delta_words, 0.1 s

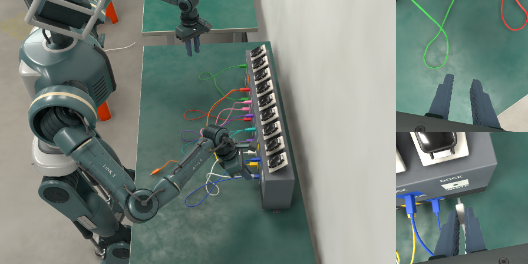R 125 1306 1068, 48 88 2, 3 1 -100, 9. L -48 1249 1630, 5 100 -6, -80 0 -60, 24. Base. Camera 1427, -2 72 69, 100 2 0

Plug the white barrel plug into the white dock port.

R right 17 away 1 tipaway 0 close 9 L right 0 B500500500
